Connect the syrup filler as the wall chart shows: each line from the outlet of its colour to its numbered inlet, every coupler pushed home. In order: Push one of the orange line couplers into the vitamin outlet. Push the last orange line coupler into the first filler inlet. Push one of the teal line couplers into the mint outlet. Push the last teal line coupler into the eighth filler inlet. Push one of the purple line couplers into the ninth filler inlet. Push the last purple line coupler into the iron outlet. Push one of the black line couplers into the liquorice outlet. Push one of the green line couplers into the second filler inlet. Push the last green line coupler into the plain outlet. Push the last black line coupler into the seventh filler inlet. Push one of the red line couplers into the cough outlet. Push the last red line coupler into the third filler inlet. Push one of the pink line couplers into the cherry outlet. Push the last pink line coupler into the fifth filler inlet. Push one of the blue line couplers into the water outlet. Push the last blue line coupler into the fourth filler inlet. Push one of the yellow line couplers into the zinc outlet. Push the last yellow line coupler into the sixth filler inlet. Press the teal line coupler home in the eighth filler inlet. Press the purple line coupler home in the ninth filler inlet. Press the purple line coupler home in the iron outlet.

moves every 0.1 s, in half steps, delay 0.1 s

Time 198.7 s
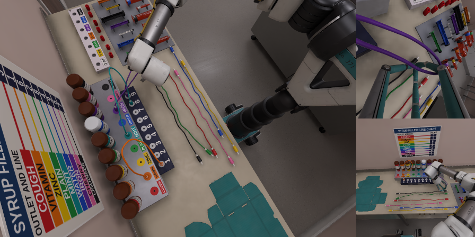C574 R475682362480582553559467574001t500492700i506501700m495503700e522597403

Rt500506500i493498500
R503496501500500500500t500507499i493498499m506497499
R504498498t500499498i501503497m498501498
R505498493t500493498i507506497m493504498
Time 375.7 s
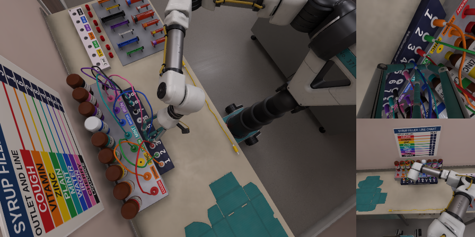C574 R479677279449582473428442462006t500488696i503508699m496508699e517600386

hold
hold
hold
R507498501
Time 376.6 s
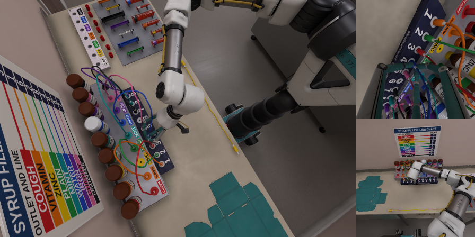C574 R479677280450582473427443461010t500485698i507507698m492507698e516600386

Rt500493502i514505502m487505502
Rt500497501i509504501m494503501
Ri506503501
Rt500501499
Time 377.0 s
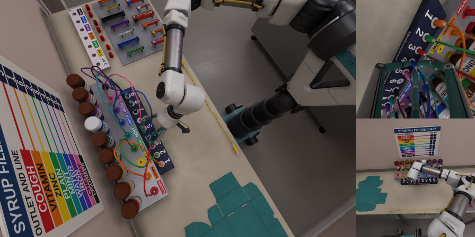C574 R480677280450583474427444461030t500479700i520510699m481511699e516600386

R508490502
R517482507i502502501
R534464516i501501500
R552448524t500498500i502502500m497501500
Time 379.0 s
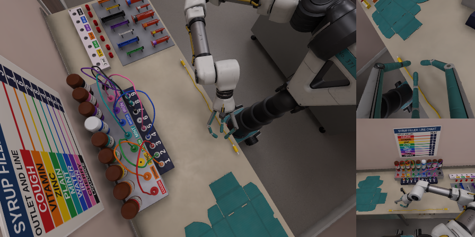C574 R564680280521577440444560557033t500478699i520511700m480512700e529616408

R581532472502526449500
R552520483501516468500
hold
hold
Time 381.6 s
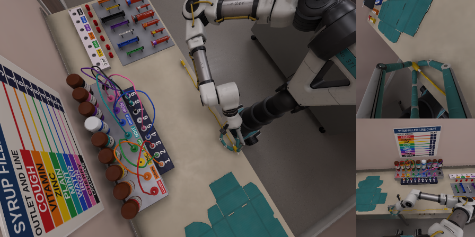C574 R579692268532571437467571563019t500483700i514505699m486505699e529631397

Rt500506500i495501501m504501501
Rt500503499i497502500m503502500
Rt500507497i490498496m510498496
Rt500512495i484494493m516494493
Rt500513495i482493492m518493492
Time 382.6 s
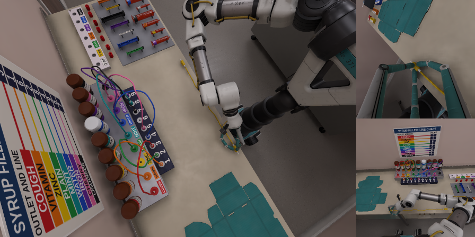C574 R579691269532571438467570563009t500490697i511503699m489503698e529630398

R498454508e492470515
R498456508
R499464507
R502476504t500507498i481494492m519494493
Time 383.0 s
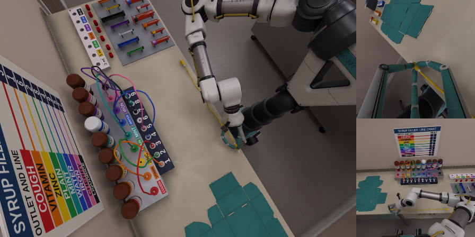C574 R579686270532571438467570563009t500490697i511503699m489503698e528627399

R503486501
hold
hold
hold
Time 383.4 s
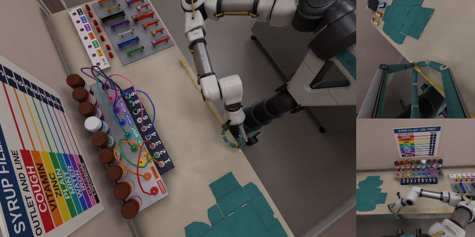C574 R578683270532571438467570563009t500490698i511504699m489504698e528625399

R496486500499496510500
R486470499495490521500
R462448500493478542500
R437432502492466561500t500506499i480495493m520495493
R406424503492454582500
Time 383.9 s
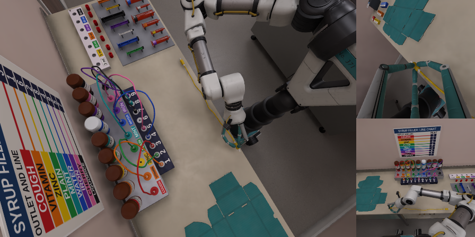C574 R576680270529573437458568560009t500490698i511504699m489504698e526623399

R383424502493442597500
R362440502501432611500t500505498e476412497
R346460501509424618500e478418494
R337478501518420622500i480494492e482428487
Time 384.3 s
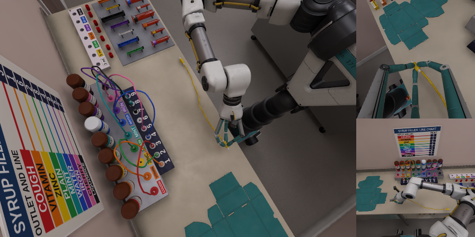C574 R558669271510579439417540539009t500491698i511505699m489505699e522611398

R333488502527418622500m520495492e484436483
R335494502536420617500e484442479
R340494502544424611500t500504499
R351496498548432597500
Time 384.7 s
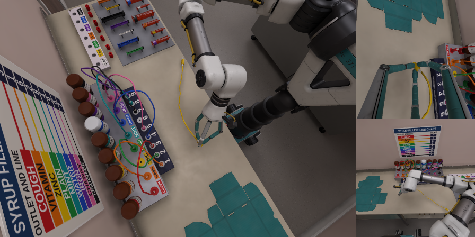C574 R530667272481582446403477499009t500491698i511505699m489505699e519601395

R363496494546440582500
R380496488539454563500m521496492
R395498482532468546500
R410498476520480528500i480495492
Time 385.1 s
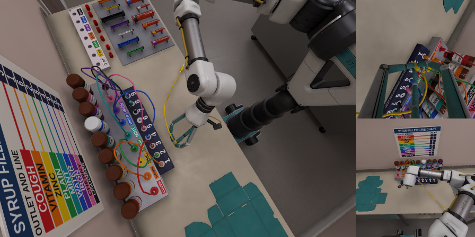C574 R506667272459580455430441459009t500491698i511505699m489505699e517594390

R422498469
R426496465t500510496i482491493m518491493
R430496463
R432498457499500503500
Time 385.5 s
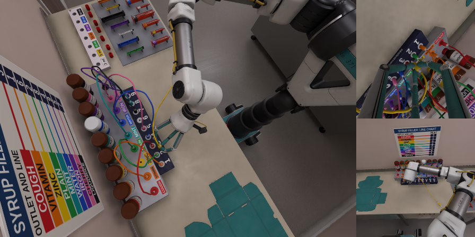C574 R491667267454578458441438448009t500492697i511505699m488504699e515593383

R434502454e492500464
R439506451
R446508450
R456512451
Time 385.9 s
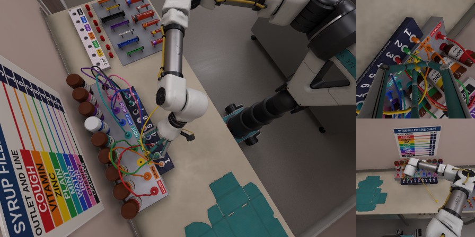C574 R481667261453578458442437448008t500492697i511504699m488504699e514593378

R464512458
R477510469
R488504482
R495502491
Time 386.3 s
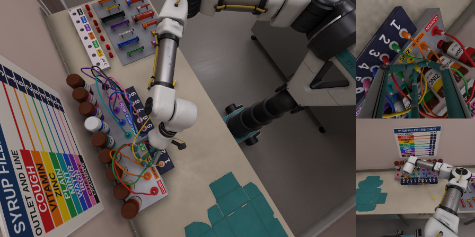C574 R475669254453578458442437448008t500492697i511504699m488504699e513594372

hold
R501498497
hold
hold
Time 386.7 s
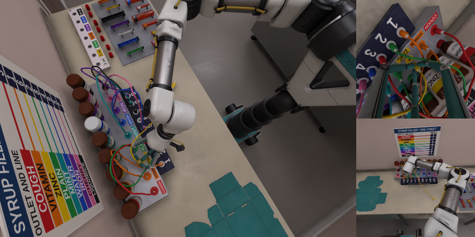C574 R474670253453578458442437449008t500492697i511504699m488504699e513594371

hold
hold
hold
hold
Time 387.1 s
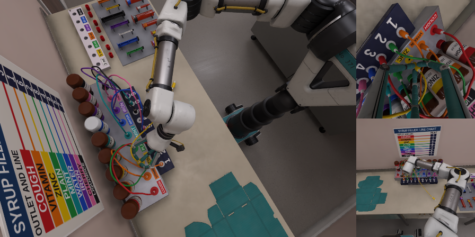C574 R474670253453578458442437449008t500492697i511504699m488504699e513594371

hold
hold
hold
hold
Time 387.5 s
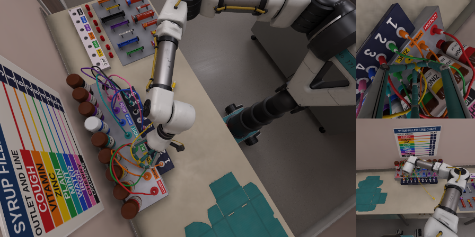C574 R474670253453578458442437449008t500492697i511504699m488504699e513594371

R502506499505494504500
R503514501508488507500
R503518501508488507500
R503518501
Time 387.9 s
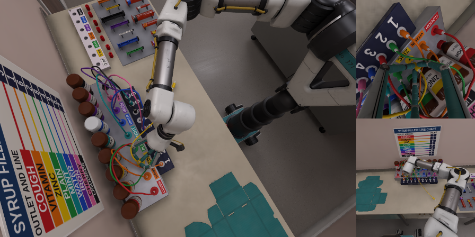C574 R474671253453577458445437445008t500492697i511505699m488504699e513595370

R504516500
R504514500
R504510498
hold
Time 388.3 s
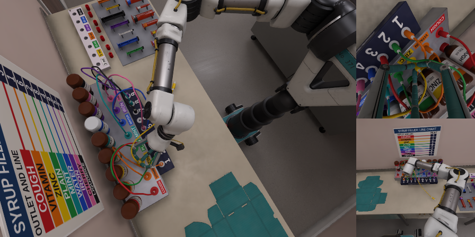C574 R474673253453578458447437443008t500492697i511505699m488504699e513595370

hold
hold
hold
R504508498t500511496i480489491m521490491
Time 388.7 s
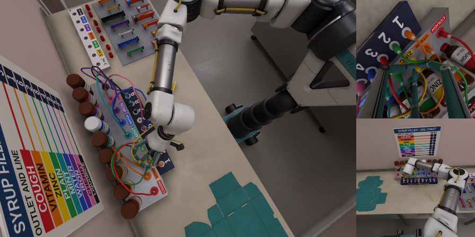C574 R474674253453577458447437443008t500493697i510505699m488504699e513596370

R504514498t500515494i474486488m527487488
Rt500516494i473485487m528487487
Rt500515494
R502504499t500509497i480489491m520490491
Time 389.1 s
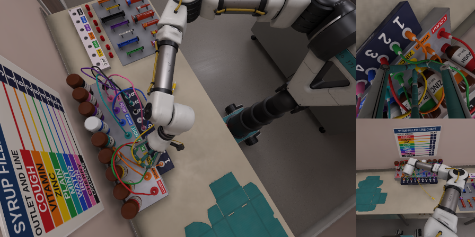C574 R474675253453577458447437443007t500494696i510505699m489505699e513596370

R501502497501500497500t500497501i494497497m507498497
R497492495502504495500t500490503i504503500m498503500
R493484492501506490500t500488503i505503501m497504501
R493474490501508490500t500490503i505503501m497504501
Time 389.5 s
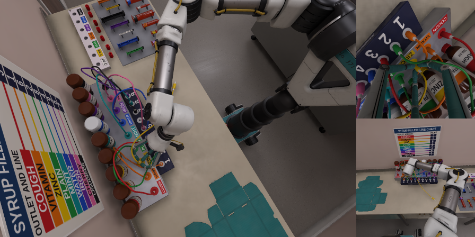C574 R474675253454578459446438443015t500487698i512507699m487506699e513596369

R492470489501508488500t500497501i503503501m498504501
R496476493t500501500i502503501
R497486495500504496500
Rm498501500
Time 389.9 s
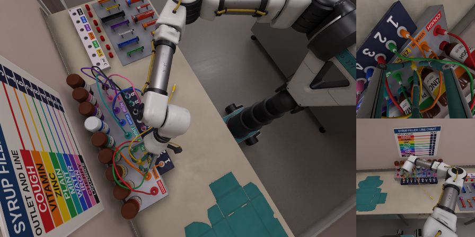C574 R472672252457581461440442445024t500481700i516509700m485509700e513595367

R501492497500502500500i497500500m502499500
Ri494498500m504497500
R502494499i494498499m504497500
Ri495497499m504497500
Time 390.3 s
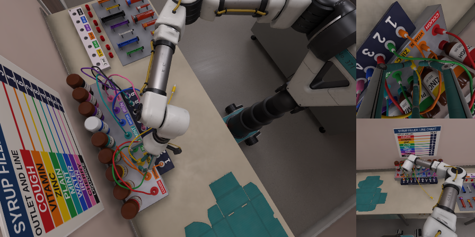C574 R472672252457581461440442446020t500481700i514508700m488507700e513595367

Ri495498500m504497500
Rm500500499
Ri496499500m499500499
Ri495498500
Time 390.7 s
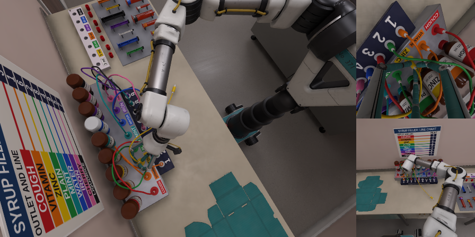C574 R472671252456581461439442446013t500481700i508504700m491506700e513594367

Ri499500500
Rt500509497i491495496m509495497
Rt500511497i490494495m511494496
R503504501t500511497i489494495m512493496
R505510502t500512496i488493494m512493495
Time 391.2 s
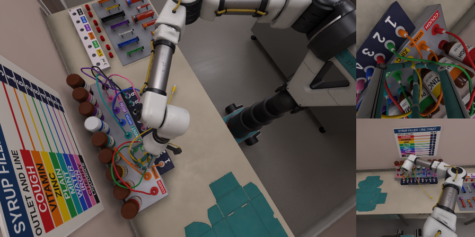C574 R472672252456581461439442446009t500483699i505503699m492505699e513594367

R506518503t500513496i486492494m513492494
R506524503i485491493m515490493
R505528504t500513496i484489493m516489493
R505530504t500514495i483488491m517487492
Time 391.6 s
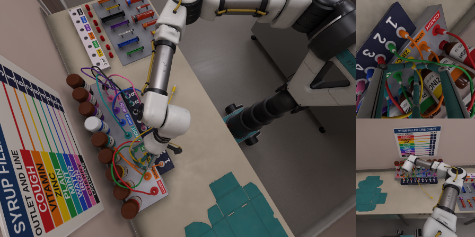C574 R473672252456581461440441446009t500485699i505505699m492508699e513595367

R506528506t500514495i482487491m518486492
R507524508t500514495i480485490m519485491
R508518507t500515495i479484489m520484490
R510516506t500516494i477483488m521483489
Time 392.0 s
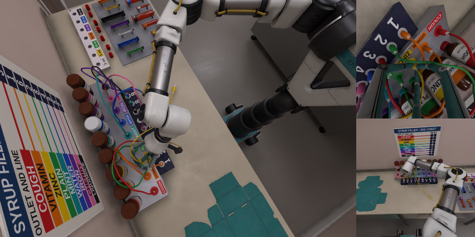C574 R473674253456580460440441446008t500488697i505507699m493509699e513596368

R506516503t500516494i476482487m522482488
R505512502t500516494i475481486m524481487
R503506501
R501500502
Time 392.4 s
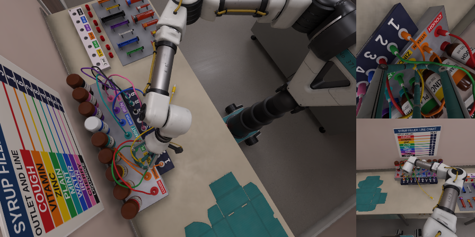C574 R473674253456581461440441446008t500489697i505507699m494510699e513596368

R501498502
hold
R504498503
hold
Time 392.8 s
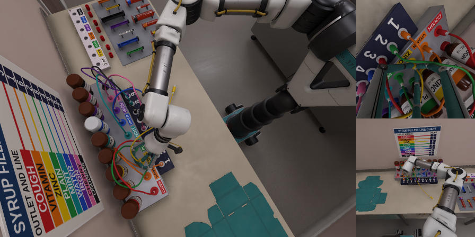C574 R473674253456581461440441446007t500488697i505506699m494508699e513596368

hold
R504498503
R504496503t500517493
Rt500512496i483488491m516486492
Rt500501500i500497498m500495498
Rt500493502i511504500m490502500
